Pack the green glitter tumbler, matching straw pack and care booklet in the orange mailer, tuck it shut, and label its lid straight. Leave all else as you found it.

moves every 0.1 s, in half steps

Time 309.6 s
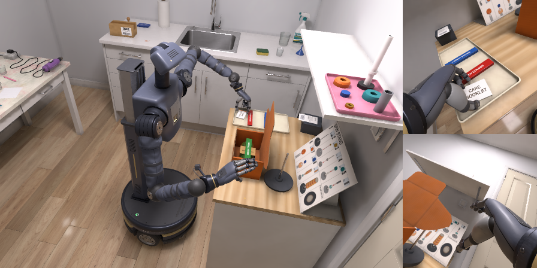C540 R561713445590534526533406509096t515488623i521606624m504606625r487607622l472604602e464773461 L586762626488595471407499536037t515489624i515417625m507456574r491460566l478461559e502688680

L498528500
L498522498
L500512498
L500506500
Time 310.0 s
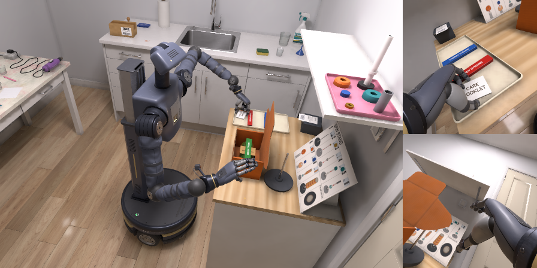C540 R561713445590534526533406509096t515488623i521606624m504606625r487607622l472604602e464773461 L586767626490595471407501536037t515489624i515417625m507456574r491460566l478461559e503689680

hold
L500502500498500500500
Lt499500500
hold
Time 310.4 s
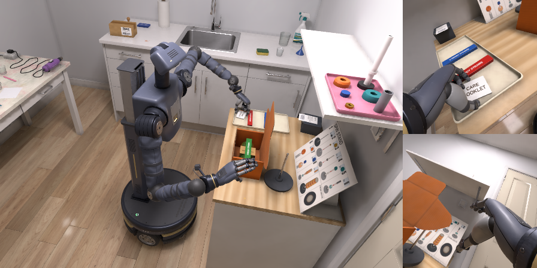C540 R561713445590534526533406509096t515488623i521606624m504606625r487607622l472604602e464773461 L586767626490595471407501536038t516489624i515417625m507456574r491460566l478461559e503690680

Lt499498500i500502500
Lt499495500i500505500
Li500505500
Li500504500
Lt500498500
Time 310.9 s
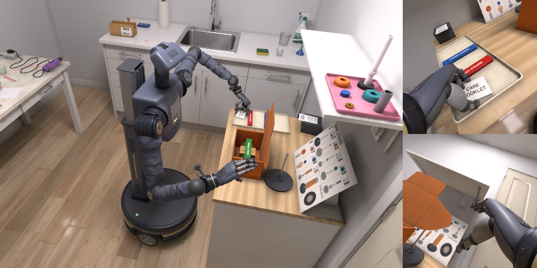C540 R561713445590534526533406509096t515488623i521606624m504606625r487607622l472604602e464773461 L586767626490595471407501536035t515488624i515421625m507456574r491460566l478461559e503690680

Lt500493500i501506500m500500498r499500498l501500499
Lm500500497r500500497l501500497
Lt500492499i501506499m500500497r500500497
Li500506499m500500497r500500497l500500498
Lm500500497r500500497l500500498
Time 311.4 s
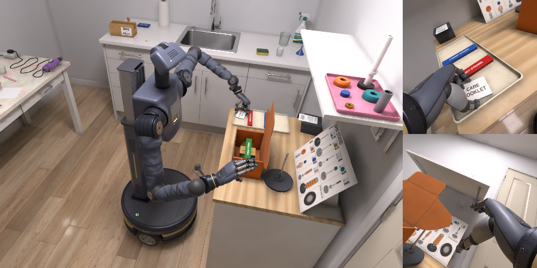C540 R561713445590534526533406509096t515488623i521606624m504606625r487607622l472604602e464773461 L586767626490595471407501536034t516488624i515422625m507456570r490460562l479461556e503690680

Lt500492500m500500497r500500497l500500498
Lm500500497r500499498l500499498
L500484500
L500460500
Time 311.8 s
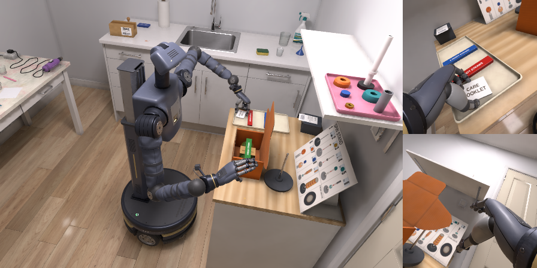C540 R561713445590534526533406509096t515488623i521606624m504606625r487607622l472604602e464773461 L586765626490595471407501536033t515487625i515422625m507456567r490459559l479460554e502689680

L500440488m500499499r499499499l500499499
L497430472
L499436446500496500500
L498448418500494500500
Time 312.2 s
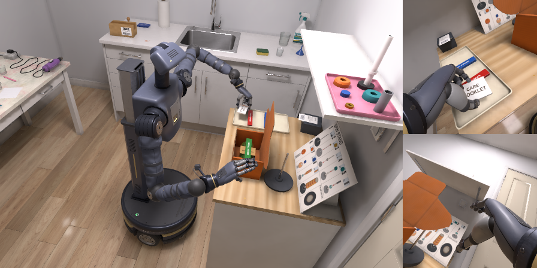C540 R561713445590534526533406509096t515488623i521606624m504606625r487607622l472604602e464773461 L586751617490595471406501534033t515487625i515422625m507455566r490459559l478459553e501686680

L497460400500494500500
L497464396500494500500
L497464396500494500500
L497462396498494500500
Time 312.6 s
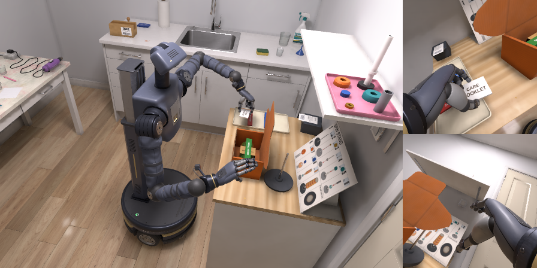C540 R561713445590534526533406509096t515488623i521606624m504606625r487607622l472604602e464773461 L585742594492595471405501531033t515487625i515422625m507455566r490459559l478459553e511697678

L497462394498494500500
L495462394500492500500e596576441
L495462396500492500500
L495464396500494500500
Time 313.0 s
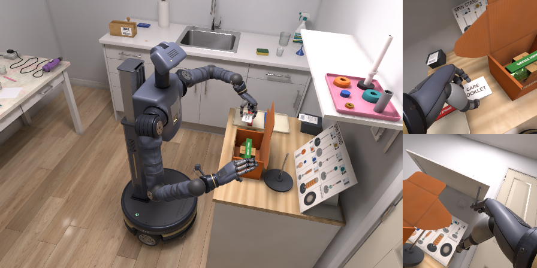C540 R561713445590534526533406509096t515488623i521606624m504606625r487607622l472604602e464773461 L584734571494595469403501525033t515487625i515422625m507455566r490459559l478459553e531714666

L495464394500494500500
L497464396500494500500
L494478412500494500500
L488498434500494500500
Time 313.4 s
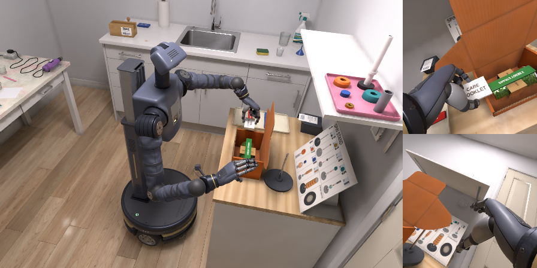C540 R561713445590534526533406509096t515488623i521606624m504606625r487607622l472604602e464773461 L583728550495595469402501521033t515487625i515422625m507455566r490459559l478459553e550720644

L484508430500496500500
L485510408500498500500e544504409
L487510394
L487508392
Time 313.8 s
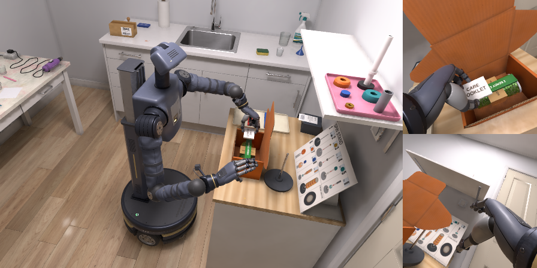C540 R562713445590534526533406509096t515488623i521606624m504606625r487607622l472604602e464773461 L580730530495595470402501519033t515487625i515422625m507455566r490459559l478459553e559721625

L487506408
L490504432
L495504462
hold
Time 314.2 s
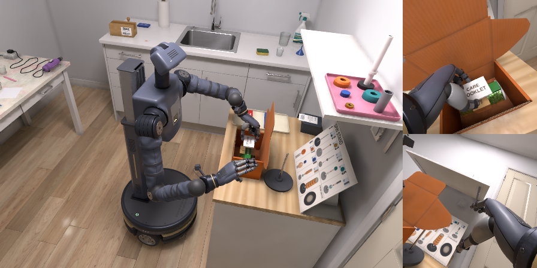C540 R561713445590534526533406509096t515488623i521606624m504606625r487607622l472604602e464773461 L578731517495595470402501519033t515487625i515422625m507455566r490459559l478459553e562722609

hold
hold
L500524500
L502546500
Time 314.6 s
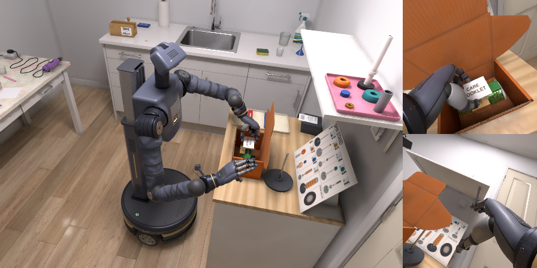C540 R561713445590534526533406509096t515488623i521606624m504606625r487607622l472604602e464773461 L578735517495595470402501519033t515487625i515422625m507455566r490459559l478459553e562723610

L502550500
L502538500
L502528500e494510510
L500518500e498502508
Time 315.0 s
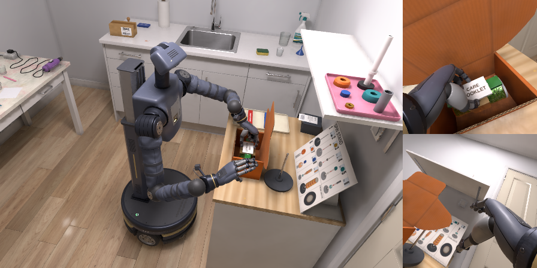C540 R561713445590534526533406509096t515488623i521606624m504606625r487607622l472604602e464773461 L579743517495595470402501519033t515487625i515422625m507455566r490459559l478459553e560727612

L500508502
hold
hold
L500500500t499495500i501505500
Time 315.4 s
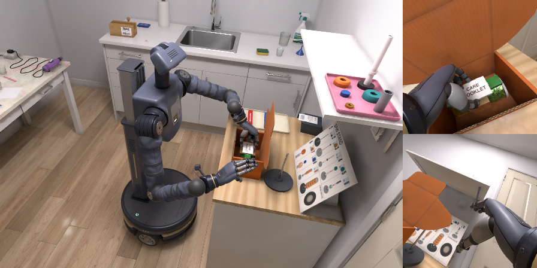C540 R561713445590534526533406509096t515488623i521606624m504606625r487607622l472604602e464773461 L579743517495595469402501519034t516487625i515422625m507455566r490459559l478459553e560727613

L500498500t500498500i500502500
L500496500t500501500i500499500
R502500500 L500490500t500502500i500498500
R518498504 L498474500t500503500i500497500
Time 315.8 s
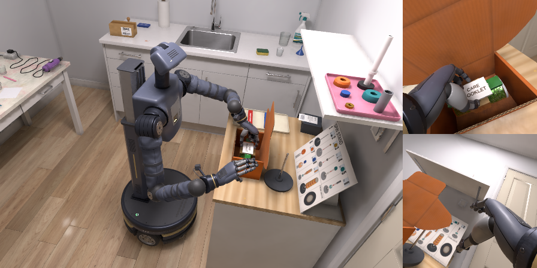C540 R562713445590534526533406509096t515488623i521606624m504606625r487607622l472604602e464773461 L579742517495595470402501519035t515488625i515420625m507455566r490459559l478459553e560727612

R534496505500502498500 L494456502502500500500t500507500i500493500m500500502r500500502l500501501
R542494505502502496500 L494432506516500494500t500514500i500485500m500501505l501502503
R544494507 L494414516528502485500t500520499i500480499m500501505l500501502e527416467
R546494507500502496500 L501418542529506475500t500516498i500483498m500501505r500500502l500500502e520402505
